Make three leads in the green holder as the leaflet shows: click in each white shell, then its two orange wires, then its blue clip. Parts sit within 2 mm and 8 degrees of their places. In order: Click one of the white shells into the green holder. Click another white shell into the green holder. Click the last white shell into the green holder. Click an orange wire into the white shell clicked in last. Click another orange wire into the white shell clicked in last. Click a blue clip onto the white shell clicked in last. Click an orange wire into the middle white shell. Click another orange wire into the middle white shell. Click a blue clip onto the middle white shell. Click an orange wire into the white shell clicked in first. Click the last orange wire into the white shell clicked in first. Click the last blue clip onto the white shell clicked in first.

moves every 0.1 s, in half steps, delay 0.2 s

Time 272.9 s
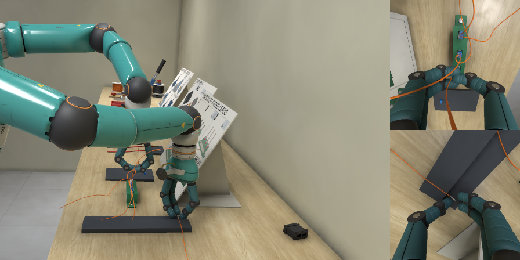C513 R497605474500600500420500560011t500485645i512513646m488513647e449540418 L465593511501600499401501483000t500503627i512500629m488500629e427504567

R502502501 L495530503
L493534505i500509495
L495534506t500491496m500509495
L495532506e504510495
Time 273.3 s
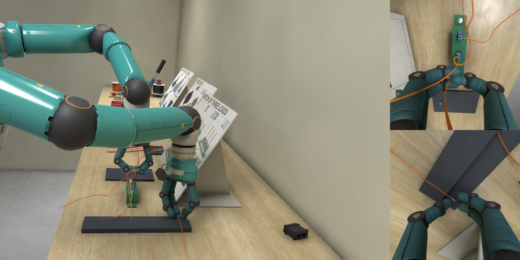C513 R497605474500600500420500560011t500485645i512513646m488513647e449540418 L465594510501600500401501483000t500502625i512501628m488501628e427504567

hold
hold
hold
hold
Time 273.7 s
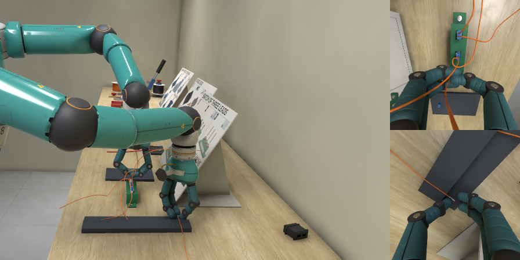C513 R497605474500600500420500560010t500485645i512513646m488513647e449540418 L464597511501600500401501483000t500501624i512501628m488501628e428505566

hold
R503498500
hold
hold
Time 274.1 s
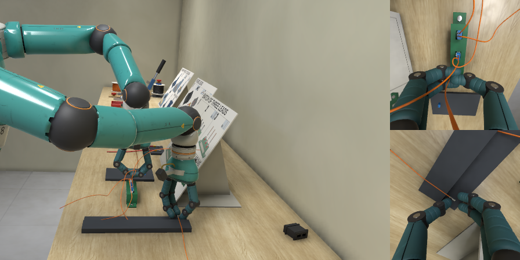C513 R497605474500600500420500560011t500485645i512513646m488513647e449540418 L464597511501600500401501483000t500501624i512501628m488501628e427505566

hold
hold
R502500501
hold
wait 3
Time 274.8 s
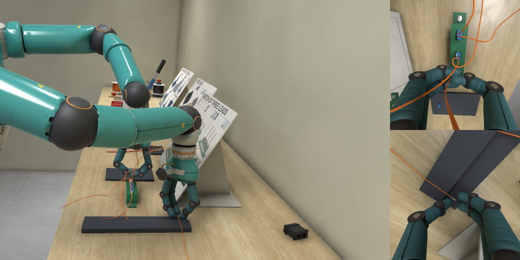C513 R497605474500600500420500560011t500485645i512513646m488513647e449540418 L464597511501600500401501483000t500501624i512501628m488501628e427505566

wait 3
Rt500504500i500496500m500495500 L497514503t500494498i500506496m500506496
L497508503500500500500t500503502i500496500m500496500
Rt500504500i500495500m500494499 L499494502497504497500t500515505i500485501m500485501
Rt500504500i500495500m500494499 L500480503492508494500t500519506
Rt500504500i500495500m500495500 L502462501484518487500t500520506i500484502m500484502
Rt500504500i500496500 L500456503477528481500t500514503i500490502m500490502
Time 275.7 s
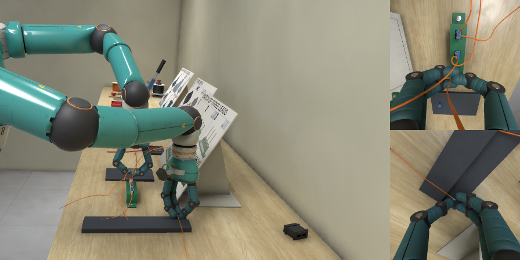C513 R497605474500600500420500560002t500489645i512509647m488508647e449540418 L464595511502600498401502485000t500506626i512495628m488495628e427504567

R498496499t500500501i500499500m500501500 L500454503472534475500t500504500
R497490500502502501500t500503499i500497499m500498499 L496456502471536472500t500499499
R496476502502504501500t500506497i500495498m500496498 L485456496471536469500t500497499
R491462505503510503500t500508496i500493497m500494497e503480490 L475458490472536467500
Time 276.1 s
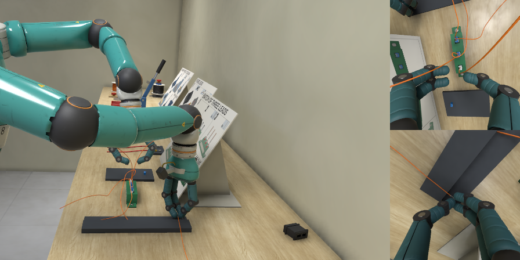C513 R497604474500600500420500560000t500492646i512506647m488505647e449540417 L465585511517596479402518504023t500522630i512483630m488483631e421500580

R472448516509526508500e501482480 L469460485472534465500
R450442524516540515500m500495498e497492472 L461462481475532461500t500499500
R438438529519552521500i500494497e494500469 L457462480476530460500
R431434534521560525500e491504470 L458460479477528458500
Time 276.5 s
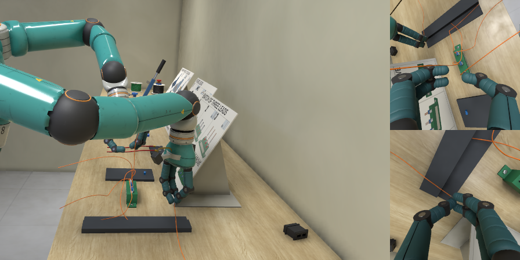C513 R493594477496600505429494570000t500494644i512504646m488503645e449537415 L459576508532583454414545522021t500520629i512482631m488482631e411500595

R428438535520562529500e491508472 L460462480480528455500
R428446535518560532500 L462464480481526454500
R431452534515560535500 L469470478479522452500
R434456534515560538500 L482478475481518451500
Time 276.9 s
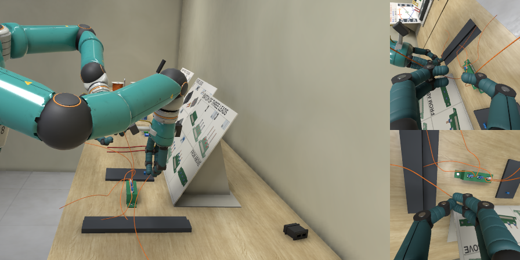C513 R479582483486597521463475589000t500494644i512504646m488502645e448537408 L451567503543565437436571529020t500519629i512482631m488482631e400505605

R438462532513556541500 L497494472482516452500
R442466527510548539500 L511506470485514455500
R457476522507536529500 L515510476489508466500
R474486513503522518500 L510508485492504478500
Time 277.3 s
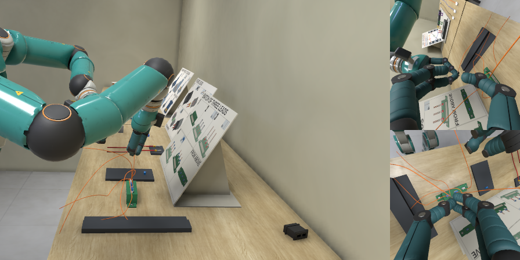C513 R463571491473587541518463591000t500494644i512504646m488502645e446541404 L448562497552535422473593525020t500519629i512482631m488482631e393524611

R488494506502510510500 L505504494496502489500
hold
hold
hold
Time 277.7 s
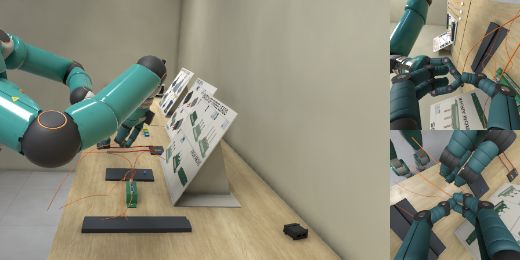C513 R458568494470583547535464586000t500494644i512504646m488502645e444544403 L449563494553524419488597521020t500519629i512482631m488482631e390538609

hold
hold
R498502499 L498502499
hold
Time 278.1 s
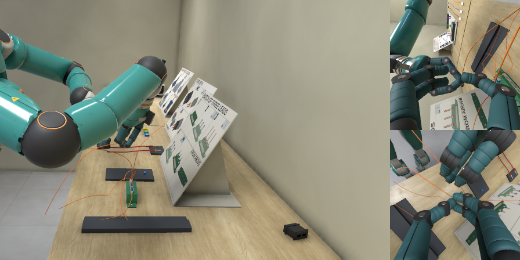C513 R458568494470583547535464586000t500494644i512504646m488502645e444544403 L449563494553524419488597521020t500519629i512482631m488482631e390538609

hold
hold
hold
hold
